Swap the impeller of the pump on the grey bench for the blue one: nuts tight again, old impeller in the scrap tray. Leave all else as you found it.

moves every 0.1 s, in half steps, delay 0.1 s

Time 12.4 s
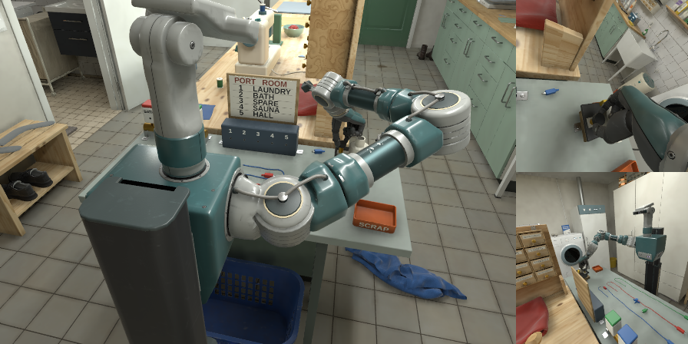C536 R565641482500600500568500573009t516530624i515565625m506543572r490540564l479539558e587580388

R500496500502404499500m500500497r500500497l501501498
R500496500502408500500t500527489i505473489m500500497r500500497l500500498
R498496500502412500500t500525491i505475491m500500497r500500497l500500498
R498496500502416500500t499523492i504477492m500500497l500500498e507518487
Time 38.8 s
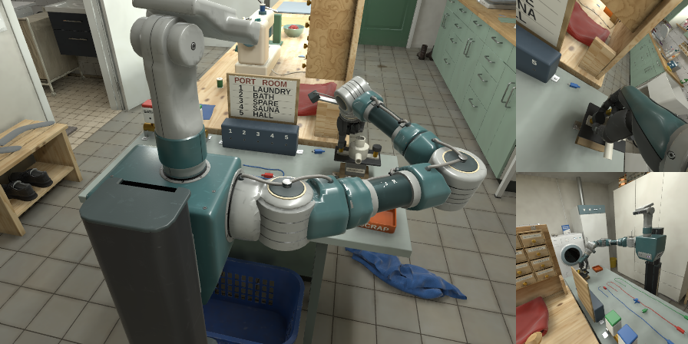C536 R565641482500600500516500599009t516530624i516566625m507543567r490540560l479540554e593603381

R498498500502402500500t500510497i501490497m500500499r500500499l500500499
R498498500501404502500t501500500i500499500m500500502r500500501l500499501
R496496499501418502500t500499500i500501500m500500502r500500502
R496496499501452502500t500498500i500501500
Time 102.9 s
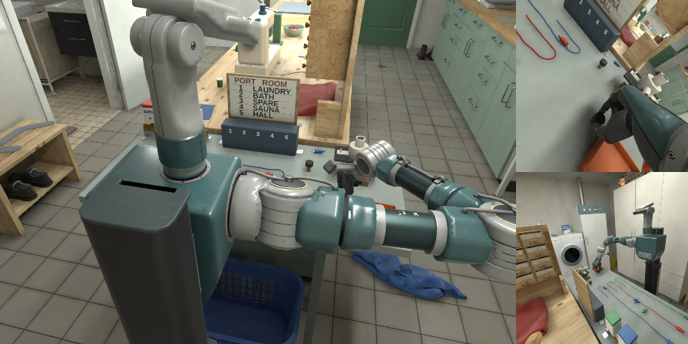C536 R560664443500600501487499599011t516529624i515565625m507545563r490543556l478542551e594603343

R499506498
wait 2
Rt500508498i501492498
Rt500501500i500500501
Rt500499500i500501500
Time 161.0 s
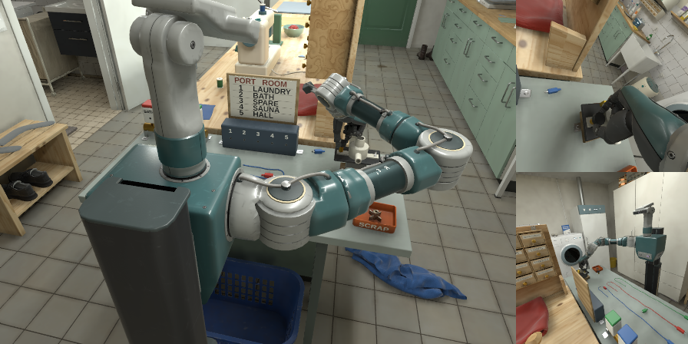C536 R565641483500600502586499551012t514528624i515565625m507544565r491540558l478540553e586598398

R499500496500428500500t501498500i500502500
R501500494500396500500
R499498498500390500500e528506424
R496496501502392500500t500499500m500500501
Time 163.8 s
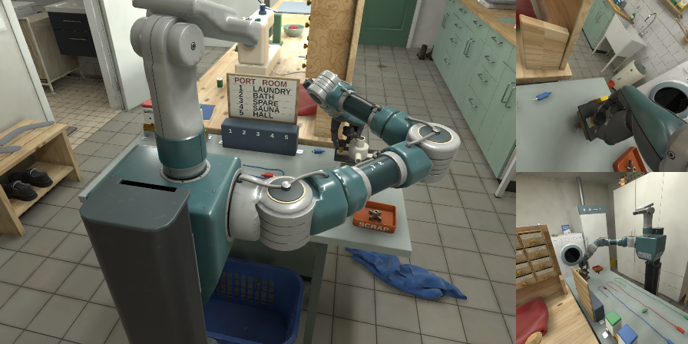C536 R565641483500600501589500546014t514527624i515568625m507544567r490540559l478541554e585598399

R499498498500428500500
R499498496500402500500i500499500
R500498498502396500500
R498498500502396500500e521508435
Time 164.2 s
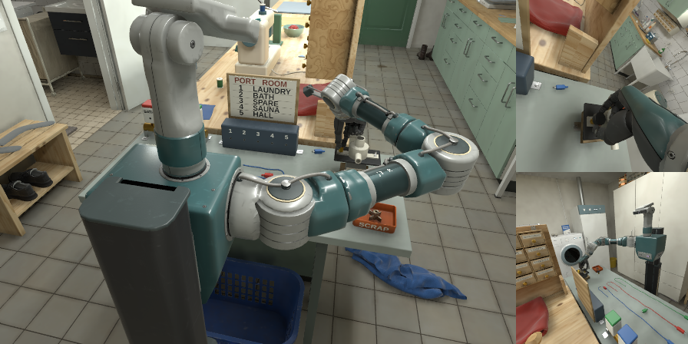C536 R565641482500600500555500583014t514526624i515567625m507544567r490540559l478541554e590598389

R498496501502398499500
R496496499502400499500
R498496500504404501500
R498496500503406503500i500497500m500500507r500500507l501498506
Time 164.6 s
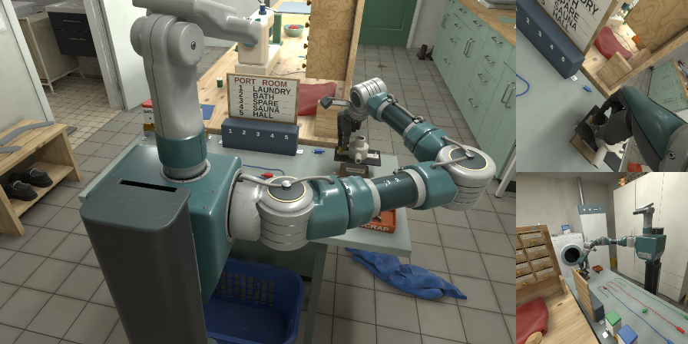C536 R565641482501600500488500599014t514526624i515567625m507544567r490540559l478541554e593600380

R498498500502406500500t501507499i500494499m500500506r500500506l501498505
R496498499502428500500t502515496i502487496m500500502r500501502l501499501e493506531
R496498499502494500500t502521494i503481494m500500497r500500497
R497498497500558500500
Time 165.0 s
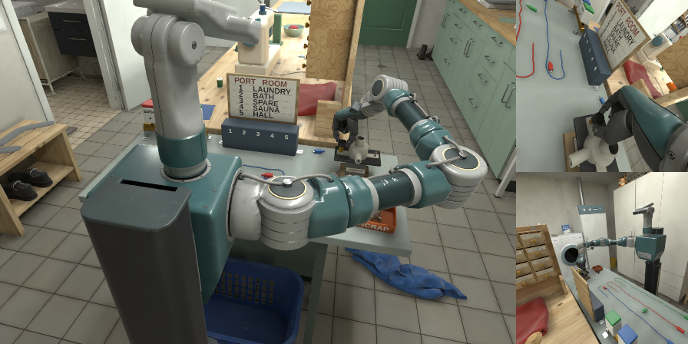C536 R565641483500600501442499582010t515528624i516564624m507543571r490541563l479539557e592602384

R495498495500590500500m500500497r500500497l501500498
R497498497500594500500t504520494m500500497r500500497l501501498
R496500499500594500500i503482494m500500497l500501498
R496500499498598500500m500500497r499500497l500500498
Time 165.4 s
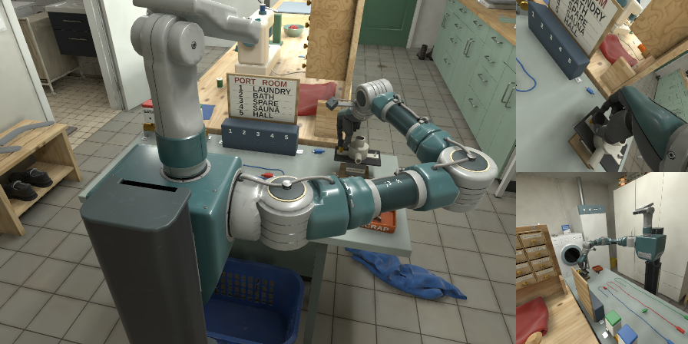C536 R565641482500600501502499600009t513529624i516564625m507543567r491540559l479540554e593600380

R496500499498602500500m500500497r499501498l500500498
R496500499498608500500
R496500499500610500500t503512497i500489497
R494500501498612500500t501502500i500498500m500500501r500500501l500500501
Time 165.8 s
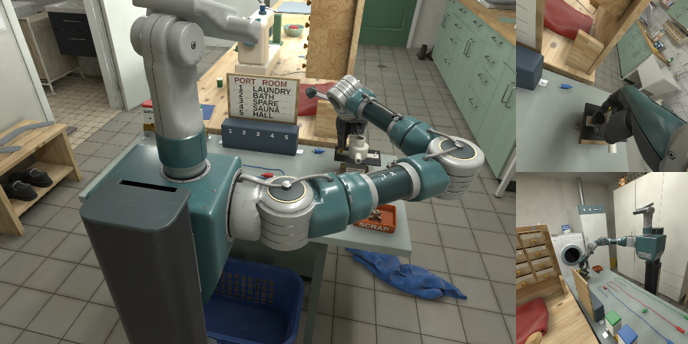C536 R565641482499600501569500573010t513529624i516565625m507543564r490541558l479540553e589599391

R494500499499580498500t500499500i500501500m500500502r500499501
R496500499499500498500t501499500i501501500
R500500498500428498500t501499500i501501500
R501498494500394498500
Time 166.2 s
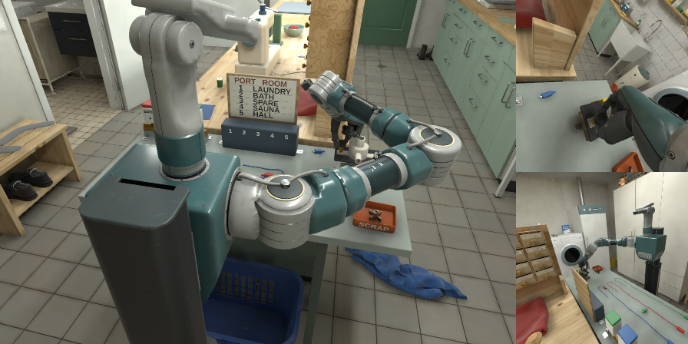C536 R564641483499600501581500558013t513527624i516567625m507543566r490540559l478540554e586599397

R501498496500390498500e529506422
R498498500502392499500
R498496501502396500500
R498496500502402500500
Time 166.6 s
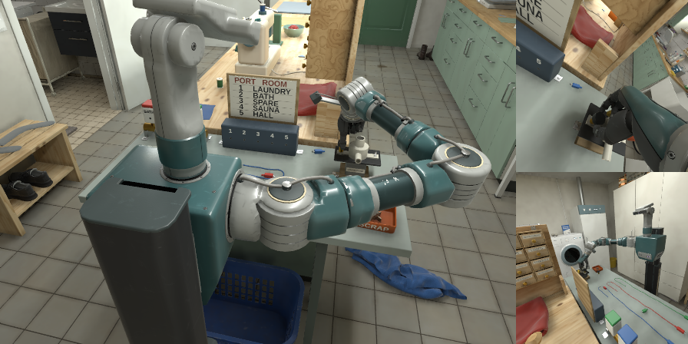C536 R565641482500600500511500599014t513527624i517568625m507543566r490540559l478540554e593601381

R498496500502406500500t502502500i498500500m500500505r500500504l501499504
R498496500504406501500m499500508r500500507l501499506
R496496499504404501500t502510498i500491498m499500505r500501505l500500504e492508533
R496498499502436499500t502518495i502483495m500501499r500501499l500501499
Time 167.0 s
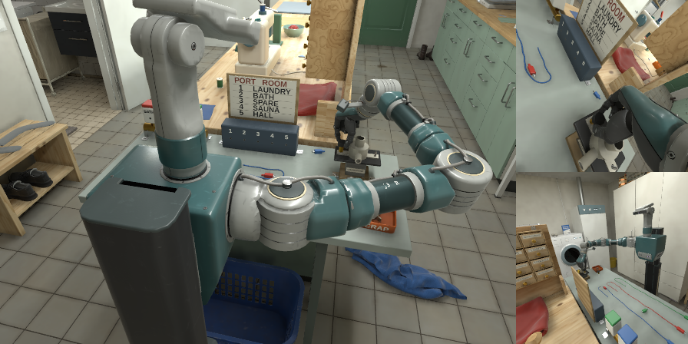C536 R565641482500600500447500585011t515528624i515567625m506543573r490540564l479539559e592603383

R496498499500508498500t502521493i503480493m500500497r500500497l501500497
R496498499500568500500t501521493m500500497r500500497l501501497
R499498498500592500500t502522492m500500497r500500497l501501498
R498498500500594500500t503522493m500500497l500500498
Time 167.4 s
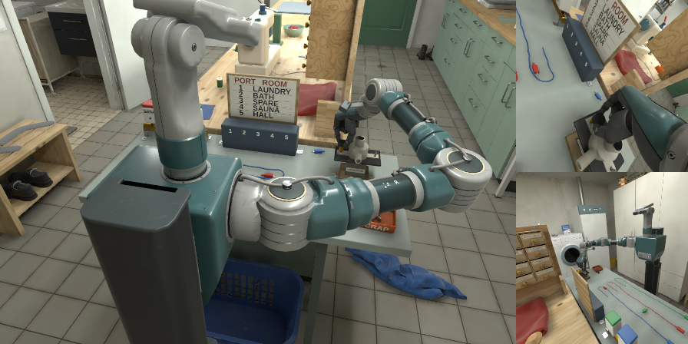C536 R565641482500600500473500596009t514530624i516565625m506543569r490540561l479540555e593602380

R498500500500596500500t503521493m500500497r500501497l500500498
R498500500500598500500m500500497l500500498
R498500500500602500500
R496500499498608500500m500501498r500501498l500501498
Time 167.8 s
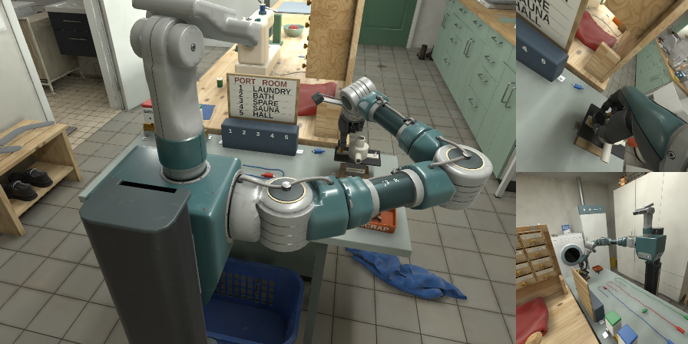C536 R565641482500600501540499592010t514529624i516564625m506543565r490541558l479540553e592600384

R496500499498612500500t502511497i501491497m500500499r500500499l500500499
R496500499498612500500t501500500i500499500m500500501r500500501l500500501
R496500499500564500500t501499500i500501500
R499500498500482500500t501499500i500502500
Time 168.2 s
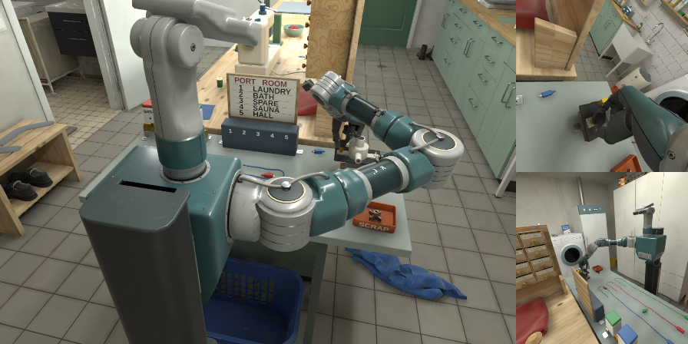C536 R565641483500600502588499547012t514527624i516566625m506544565r490541558l478540553e585600399

R501500496498418500500
R501498494499392498500
R499498498500390498500t499500500i500499500
R496498499502394500500e521504439
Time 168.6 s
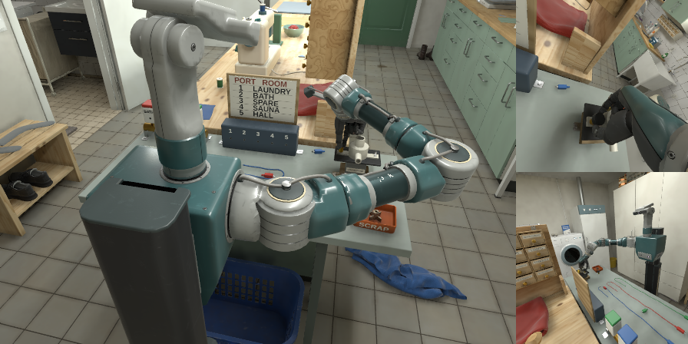C536 R565641482501600500542500591014t515526624i516567625m506544565r490541559l478540553e591602385

R496498499502396500500
R496498499502400500500
R496500499502402500500t501503500i499502501m500500509r500499508l501499506
R496498499502402500500t501508498i500495499m500500508r500499507
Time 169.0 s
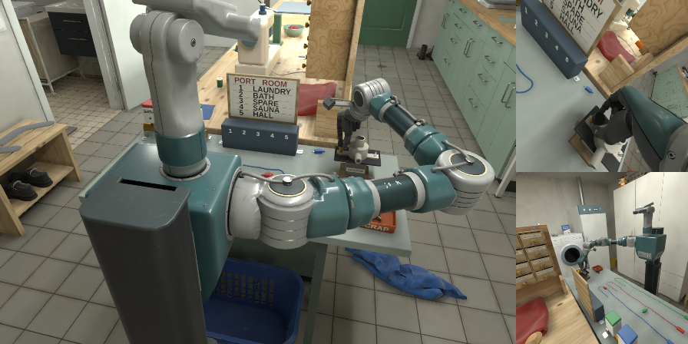C536 R565641482501600500473500596014t514527624i515567625m506543567r490541560l479540555e593603381

R496496499502404500500t502516496i502487497m500500503r500500502l500500502
R496496499502458500500t502521493i503480493m500500497r500500497l500500497
R496498499500532500500l501500497e506492483
R497498497500582500500t501522493i502483494m500500497r500500497l501501498
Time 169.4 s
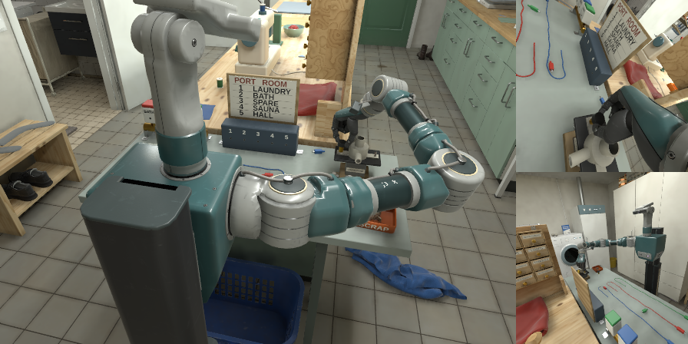C536 R565641483500600501442500582010t515529624i516564625m507543570r491540562l479540556e591605385

R499498498500596500500m500500497r500500497l501501498
R498498500500598500500i503482494m500500497l500500498
R498498500500600500500m500500497r499500497l500500498
R498498500500602500500
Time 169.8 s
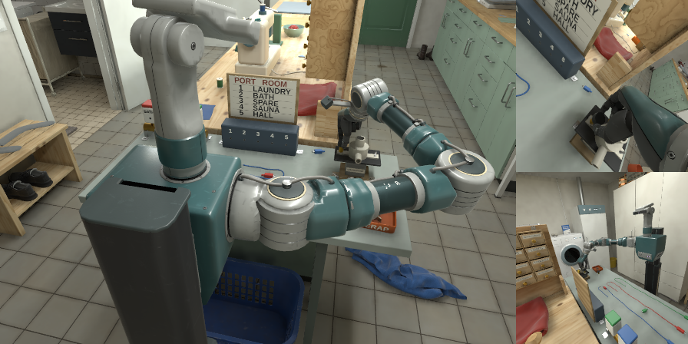C536 R565641482500600500513500599010t514530624i516565625m507543566r490540559l479540553e593602381

R496500499500602500500t503521493m500501498r500501498l500501498e484490550
R496500499500604500500t502513497i501489497r500501499l500500499
R496500499500606500500t501502500i500498500m500500501r500500501l500500501
R496498499498592500500t500499500i500501500e467492570
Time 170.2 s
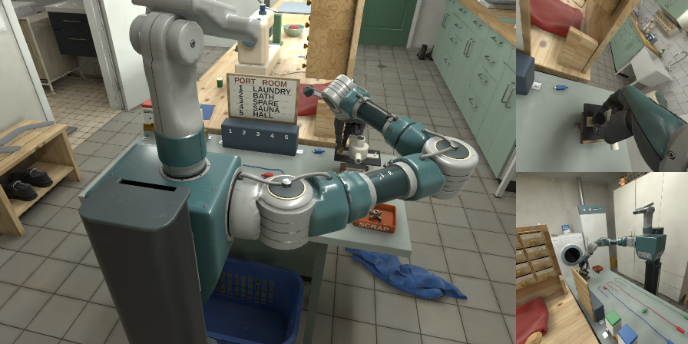C536 R565641483500600502576499565011t514529624i516565625m507544564r490541557l478541552e588600393

R496498499498552500500t500499500i500501500
R499498498498518500500i500501500
R499500496t501500500
hold
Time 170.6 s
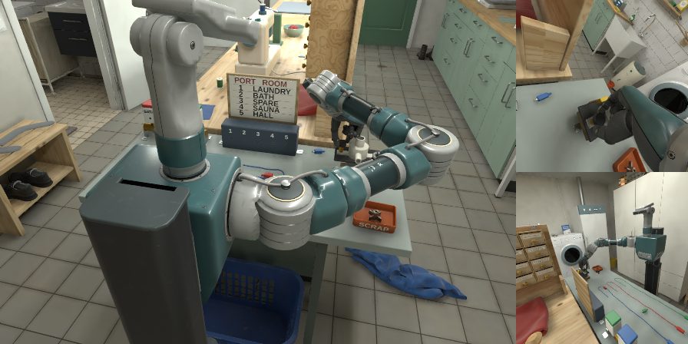C536 R565641483500600501589499546014t514527624i516567625m507544565r490541559l478541553e585599399

R496500499500484500500
R498500500500446500500t500501499
R499498498500414500500
R501498496500398500500
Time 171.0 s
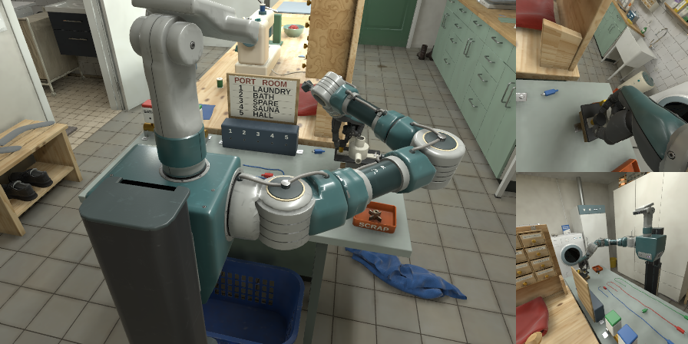C536 R565641483500600500570500572014t514527624i516567625m507544565r490541559l478541553e589600392

R499498498502396500500i500498500
R498498500502396500500
R496498499502398500500e513502462
R496496499502400500500
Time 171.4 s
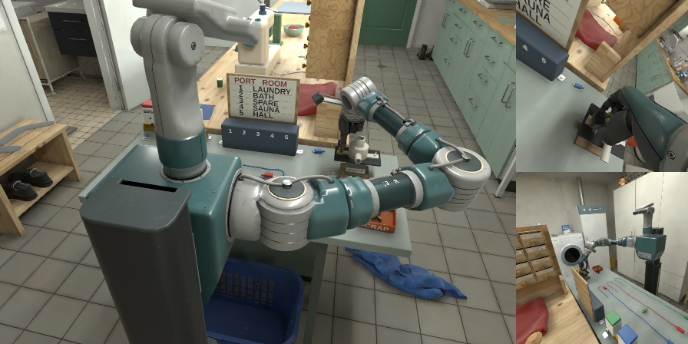C536 R565641482500600500505500600013t514527624i516567625m507544565r490541559l478541553e593602381

R496496499504404501500t501501500i500497499m500500509r500500507l501498506
R498498500504404501500t502509498i501489497m500500507r500500505l501499505
R498498500502408500500t502517496i502482495m500501502r500501501l500500501
R496498499502464500500t501519494i503480493m500500497r500500497l501500497
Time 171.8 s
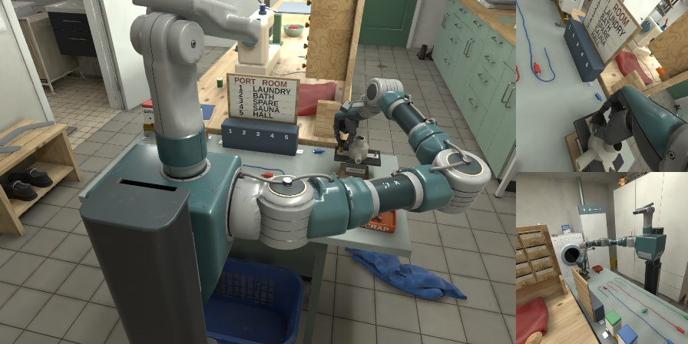C536 R565641483500600500442500581011t516528624i515565625m507544572r490541563l479540557e592604384

R496498499500538500500t500519494r500500497l501500498e507492479
R497498495500584498500t500521494i503482494m500500497r500500497l501501498
R499498498500594500500m500500497l500500498
R499500498500594500500t503520494m500500497r500501497l500500498
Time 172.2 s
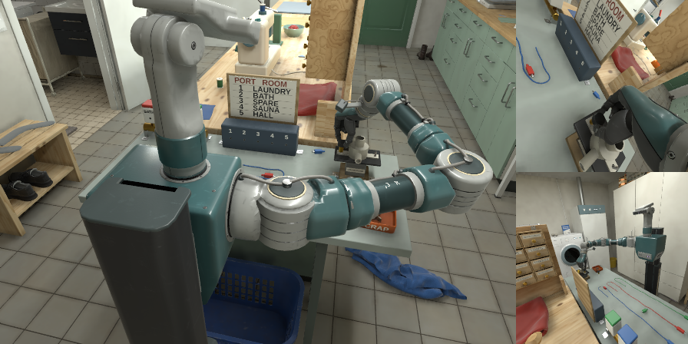C536 R565641482500600501480499598010t513529624i515564625m507544567r490541559l479540554e593602380

R499500498500596500500m500500497l500500498
R498500500500600500500e492504535
R498500500500604500500t503518494m500501498r499501498l500501499
R496500499498608500500t502515496i502485496
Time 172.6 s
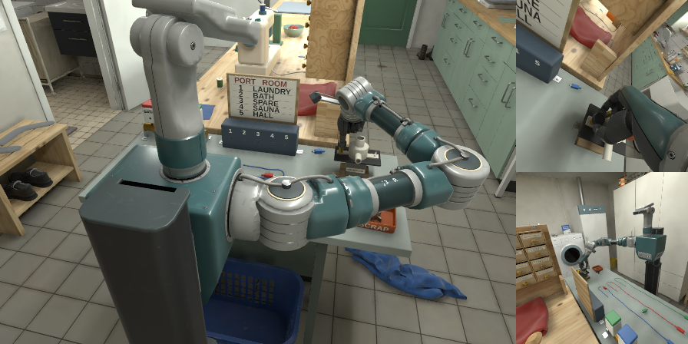C536 R565641483500600501547499588010t514529624i515564625m507544564r490542557l479540552e591602386

R496500499498612501500t501506499i501494499m499500500r500501500
R497500497500602500500t500499500i500501500m500499501r501499501l500499501
R497500497500532500500i500501500e490498524
R497502497498450500500t501499500i500502500
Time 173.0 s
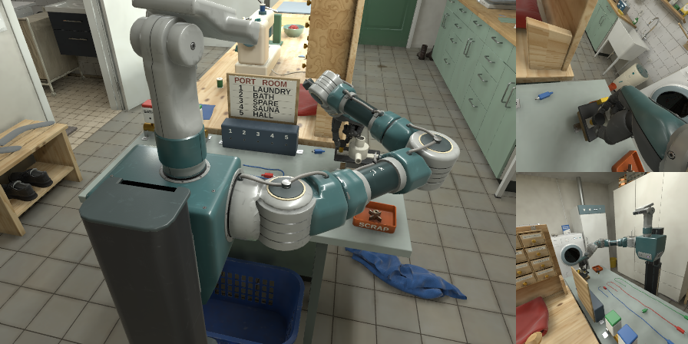C536 R565641483500600501588499548013t513527624i515566626m507543565r491541557l478540553e586602398

R501500496500402500500t501498500i500501500
R499498496500390500500
R498496500502392500500
R495496503502394500500m500500501e518498449
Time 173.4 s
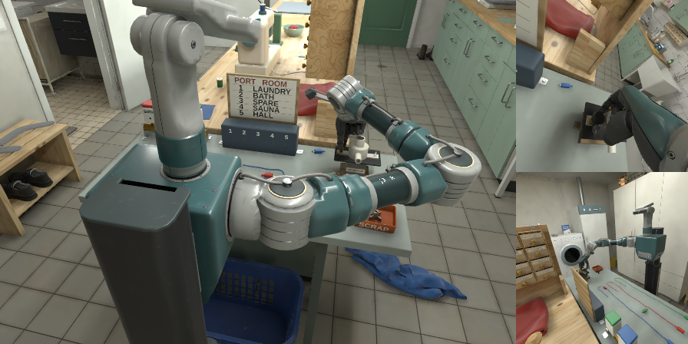C536 R565641482500600500544500590015t514526624i515568626m507543565r491541558l478540553e591603387

R496498501504398501500
R496496499504400501500m500500501r500500501l501500501
R498496500504402501500t501504501i500497500m499500509r499499509l501499507
R498496501502404500500t501505500i500494499m499500508r499499508
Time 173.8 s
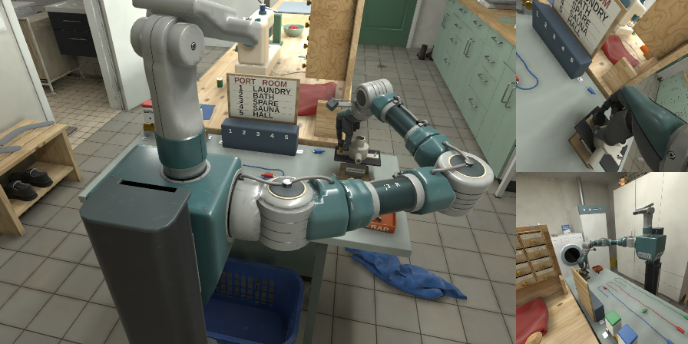C536 R565641482500600500466500594014t514526624i515568626m507543568r491540560l479539555e593604381

R496496501502420500500t502511497i502487496m500501504r499500503l500500503
R496496499502486500500t502518494i503481493m500500497r500500497l500500498
R497498497500554500500t501520493i503481493r500500497l501500497
R497496495500590500500t501522493i502483494m500500497r500500497l501501497e512480466
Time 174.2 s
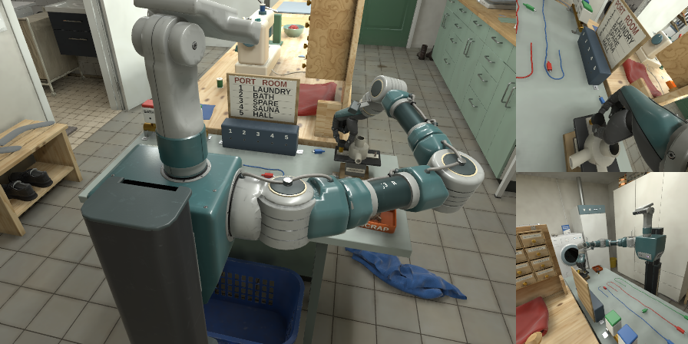C536 R565641483500600500453500588010t514528624i516564624m506543570r490540562l479539557e592605382

R497498497500596500500m500500497r500500497
R499498498500598500500t504520494i503482494m500500497l500500498
R499498498500602500500i503481494m500500497r500501497l500500498
R498498500500608500500
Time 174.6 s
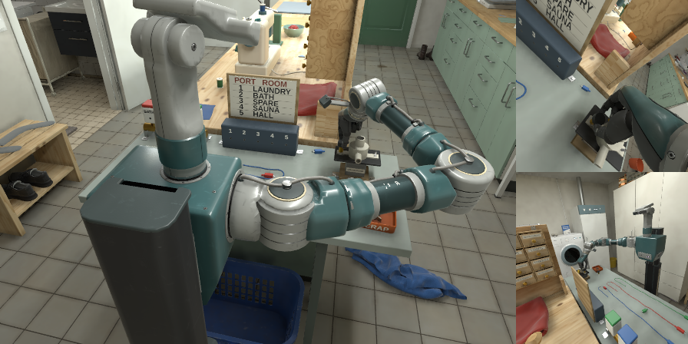C536 R565641482499600500519500598010t514529624i516564625m506543566r490540559l479539554e592602381

R496498499498610500500m500501497r500501498l500501498
R496498499499612498500t502511497i502489497m500500499l500500499
R496500499499612498500t500501500i501499500m500500501r500499501l500500501
R496498499499574498500t500499500i501501500
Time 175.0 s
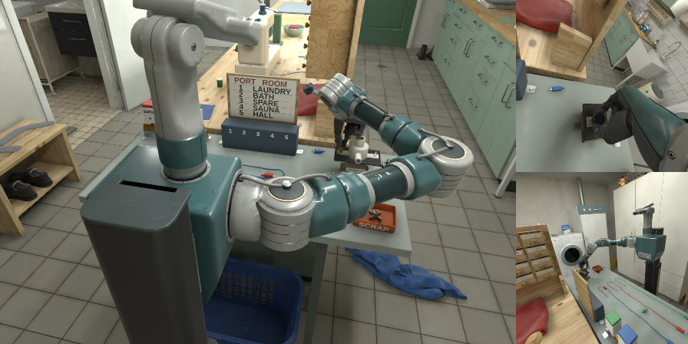C536 R565641483499600501583500556011t513528624i516565625m506543565r490541558l478540553e587601396

R496498499499492498500t500499500i500502500
R499500498500422500500t501499500i500501500
R501498494500392500500
R501496496502390499500
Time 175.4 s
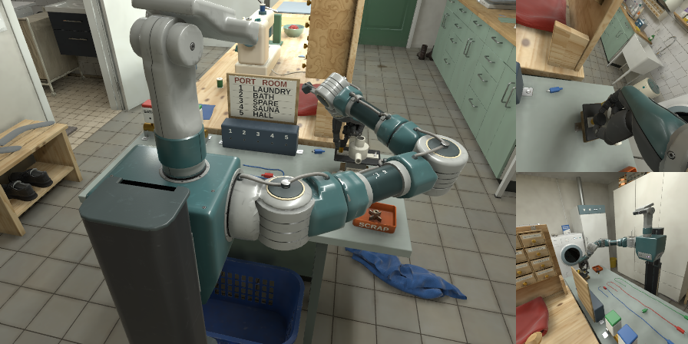C536 R565641483499600500568500574014t514527624i516567625m506544566r490540559l478540554e588602393

R498498500502392499500
R498498501502394499500
R498496501502396500500
R498496500504400501500t501502500i499500500m500500509r500500507l501499506
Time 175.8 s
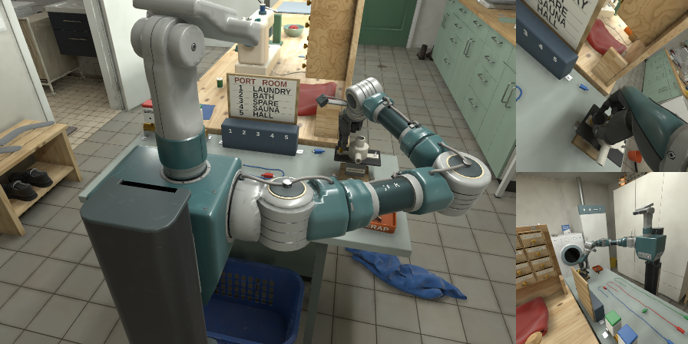C536 R565641482500600499490501600014t514527624i516567625m506544566r490540559l478540554e593605381

R498496500504400501500t501507499i500493499m500500508l501499505
R496498499502406500500t502515496i502486496m500500503r500501502l500500502
R496498499502462500500t502521493i503479493m500500497r500500497l501500497e495502513
R496500499500538500500r500500497
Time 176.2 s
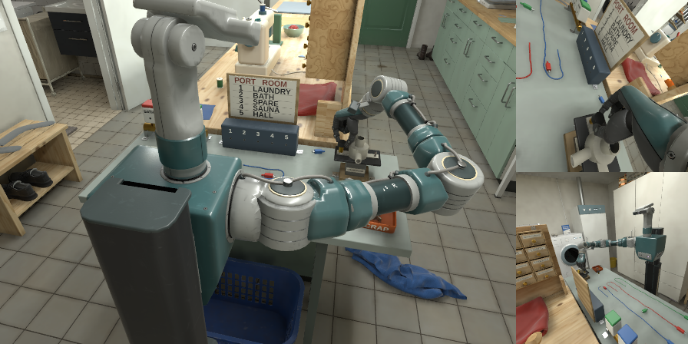C536 R565641483500600500440500580010t515529624i516564625m507543571r490540563l479539557e591607385

R497498497500586498500t502521493m500500497r500500497l501501498
R497498497500598500500m500500497r500500497l500500498
R496500499500600500500m500500497l500500498
R496500499500604500500m500500497r500501497l500500498
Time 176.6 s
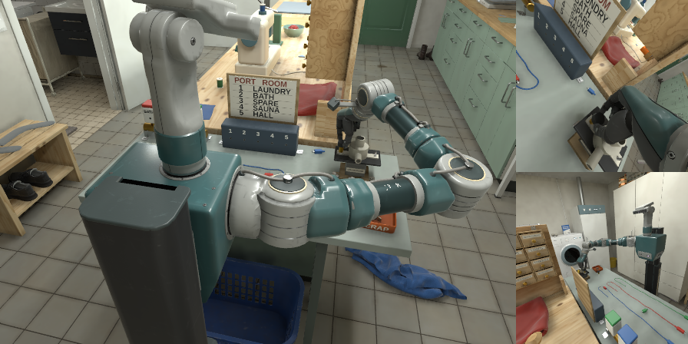C536 R565641482500600500499500600009t514529624i515564625m507543567r491540560l479539554e593604380

R496500499498608500500
R496500499498612500500m500500497l500501498
R496500499498612500500t502512497i502489497m500500499l500500499
R496500499499612498500t500502500i500498500m500500501r500499501l500500501
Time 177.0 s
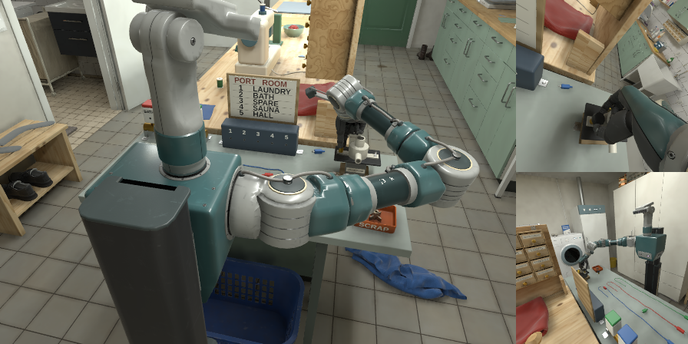C536 R565641482499600501569500573010t513529624i515565625m507543564r491541557l479540552e589605392

R496500499499580498500t500499500i500501500
R496500499499500498500t501499500i500501500
R499500496500428498500t501499500i500501500
R502498492500394498500t501499500
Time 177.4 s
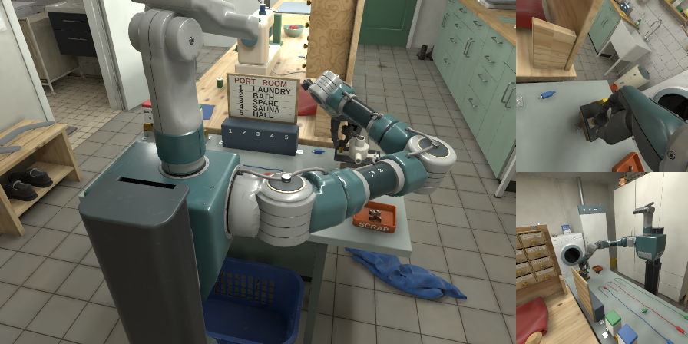C536 R564641483500600501581500558013t513527624i515567625m507543566r491540559l479540553e586605398

R501496496500388498500
R498498501500390500500
R498496501502392500500e514500456
R498496500504396501500
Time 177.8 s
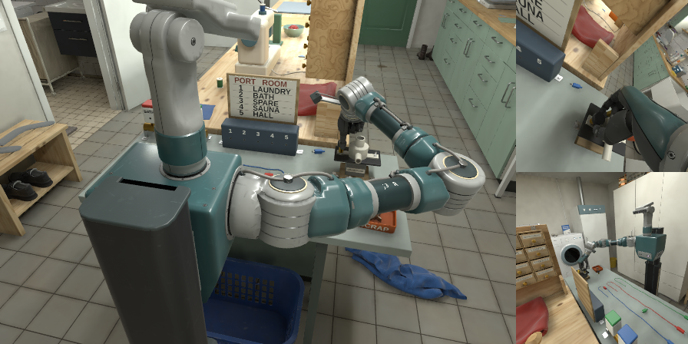C536 R565641482500600499519501598014t514527624i515567625m507543566r491540559l479540553e592606384

R499494498504400499500t501502500i500498500m499500509r499500507l500499506
R498496500504402501500t502503500i501497500m499500508
R496498501502402500500t502511497i502489497m500501504r500501504l500500503
R496498499502454500500t502518494i503482494m500500497r500501498l501501498e494502517
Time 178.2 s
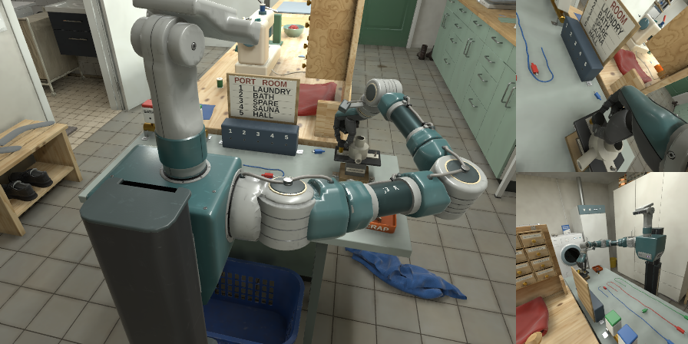C536 R565641483500600500444500583011t516528624i516566625m506543573r490540565l478539559e591608384

R496498499500530500500t501520493i503481493
R497498495500582498500t501521493i502483494m500500497r500500497l501501497
R497498497500596500500m500500497r500500497
R498498500500598500500t503520494m500500497l500500498
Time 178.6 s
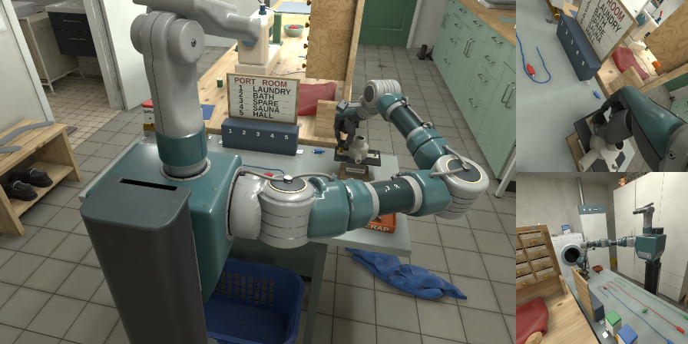C536 R565641482500600500479499598009t513529623i516565625m506543568r490540561l479540555e593606380

R498498500500602500500t504519494m500500497r500500497l500500498
R498500500500604500500e489494537
R498500500500606500500m500501497r500501497l500501498
R496498499498606500500t502511497i502490497m500500499r500500499l500500499
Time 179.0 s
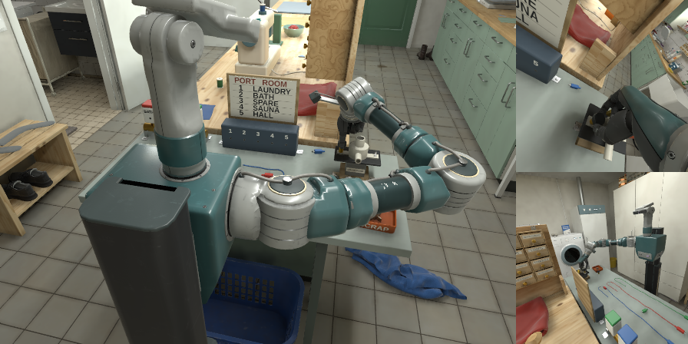C536 R565641483500600501549499587010t514529624i515564624m506543565r490541558l479540553e591605387

R496500499498606500500t500501500i500499500m500500501r500500501l500500501e467494579
R497498497498588500500t500499500i500501500
R497498497498548500500t501499500i500502500
R497500497498516500500
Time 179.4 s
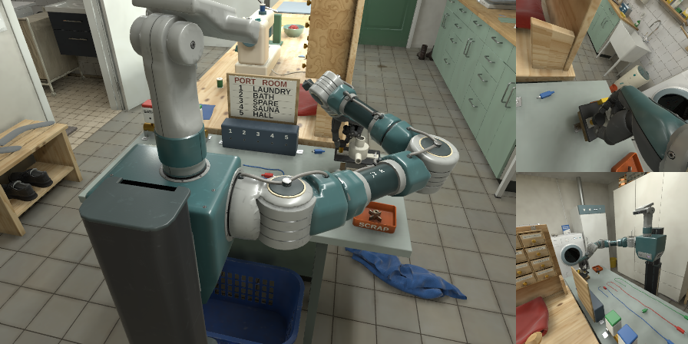C536 R565641483500600501588499547013t513527624i515567625m506543566r490540559l478540554e585604399

R499500496
hold
hold
R498500500500458500500
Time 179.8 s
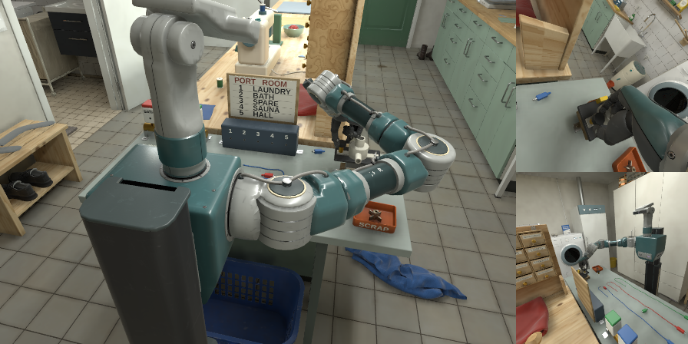C536 R565641483500600501589499546013t514527624i516567625m506543566r490540559l478540554e585604399

R498500500500418500500
R501498496502396500500
R499496498502394500500t499500500i499498500e531500423
R498496500502394500500
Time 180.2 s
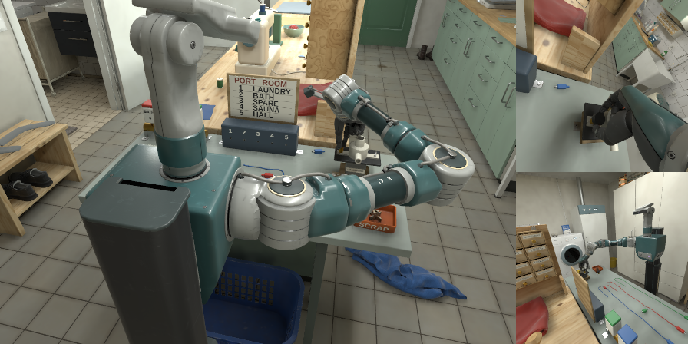C536 R565641482500600500544500590014t514527624i515567625m506543566r490540559l478540554e591605386

R496496501502394500500i500498500
R496496501504398501500
R496496499504402501500t501501500i500501500m500500508r500500507l501499506
R498496500504402501500t502502500i500499500
